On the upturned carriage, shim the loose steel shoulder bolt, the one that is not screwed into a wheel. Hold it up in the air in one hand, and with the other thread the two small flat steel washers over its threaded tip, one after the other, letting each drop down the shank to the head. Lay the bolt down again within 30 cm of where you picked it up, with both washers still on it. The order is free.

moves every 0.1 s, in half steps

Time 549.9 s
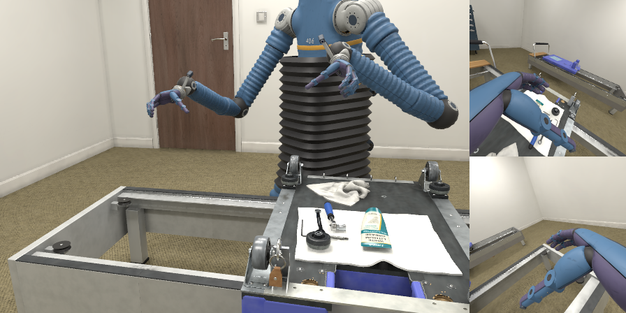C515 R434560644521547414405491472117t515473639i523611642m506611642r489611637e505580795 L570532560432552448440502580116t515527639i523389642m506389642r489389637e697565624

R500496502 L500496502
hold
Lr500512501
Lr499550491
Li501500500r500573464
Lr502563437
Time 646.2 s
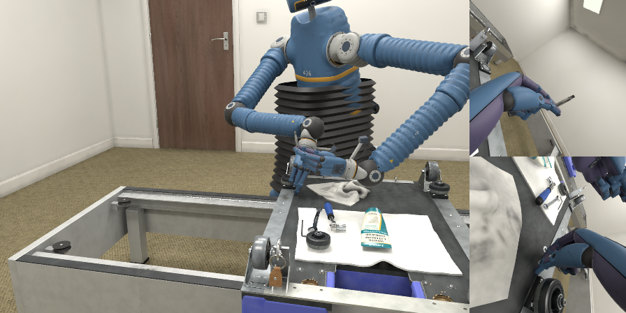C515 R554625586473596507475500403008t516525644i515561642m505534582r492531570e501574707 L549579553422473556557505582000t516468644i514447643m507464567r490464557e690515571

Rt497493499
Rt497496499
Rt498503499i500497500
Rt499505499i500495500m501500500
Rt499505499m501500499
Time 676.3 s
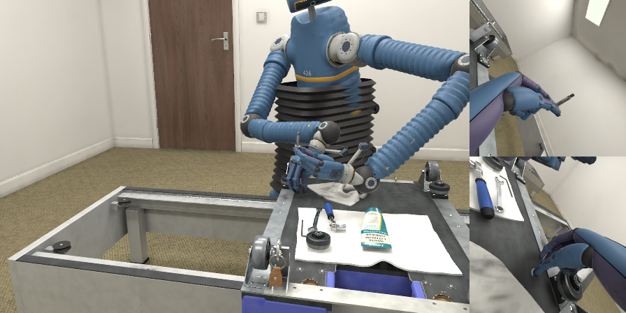C515 R557624584483598489416479450021t516523644i524559642m507559642r492532571e520588707 L549579553425460552556502583000t516468644i514448643m507464566r490464557e688521571

hold
Lt501478498
R500498502t498496500
R500490502
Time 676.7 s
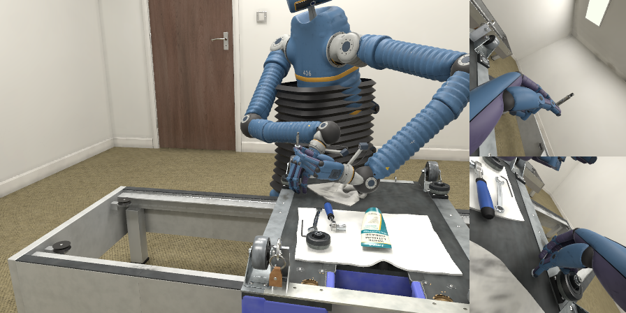C515 R557624584483598489416480450022t515522644i524559642m507559642r492532571e520588707 L549579553425460552556501583000t517468645i514448643m507464566r490464557e688521571

R502488504502502498500
R504490504505504490500t500500499
R506496504509504483500t501503500e507492490
R508498506513504479500t501504500e497480484
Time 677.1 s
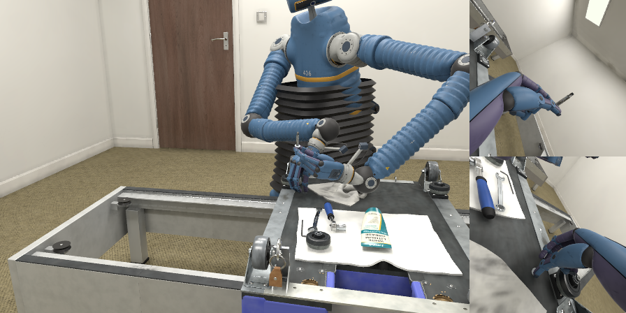C515 R558624585491599495413490452021t514523644i524559642m507559642r492532571e520588706 L549579553425460552556502583000t517468645i514448643m507464566r490464557e688521571

R508496506513506479500e493474480
R508498506511506481500e491474482
R506498504509504483500e491478484
R506496504507504486500e493482488
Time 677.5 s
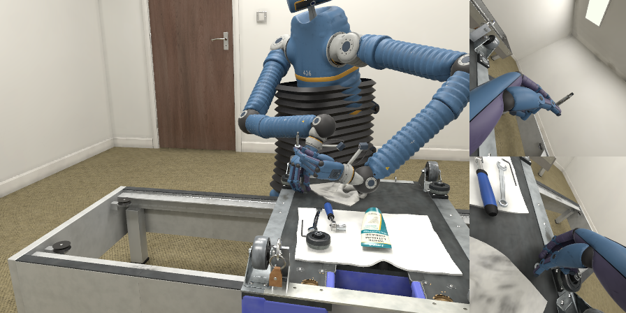C515 R561624586505600502411505455020t515524644i524559642m507559642r492532571e517582703 L549579553425460552556502583000t517468645i514448643m507464566r490464557e688521571

R504500504505502490500e497486490
R502502502e495486490
R500506502e498490492
R500506502 Lt499478497
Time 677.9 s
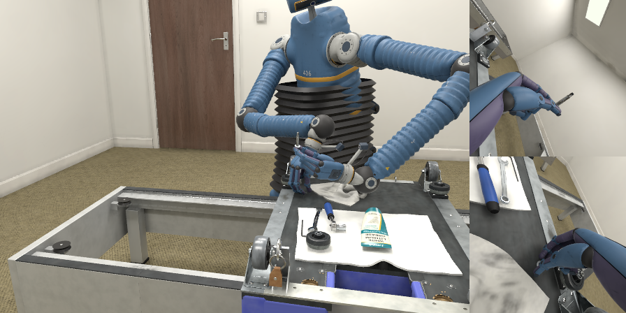C515 R561625586508600504411509456020t515524644i523559642m507558642r492532571e515580702 L549579553425460552556501583000t517468645i514448643m507464566r490464557e688521571

R500504500
R500506502m500501500
Ri500501501
hold
Ri501502502m500502501
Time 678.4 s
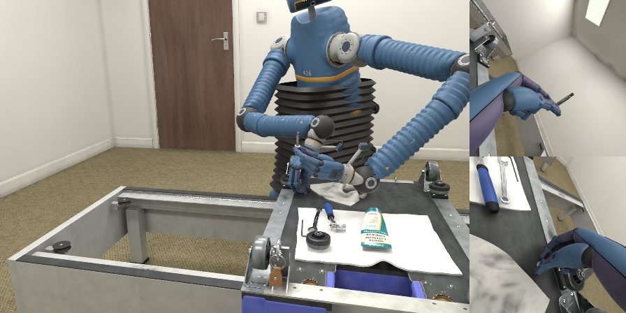C515 R561625586508600504411508456019t515524644i523558641m506558642r492532571e515580702 L549579553425460552556502583000t517468644i514448643m507464566r490464557e688521571

Rm500503501
hold
R502506502i501503502
R504508504
Rm499502501
Ri501503503
R502508504i501503503
Rm500501501
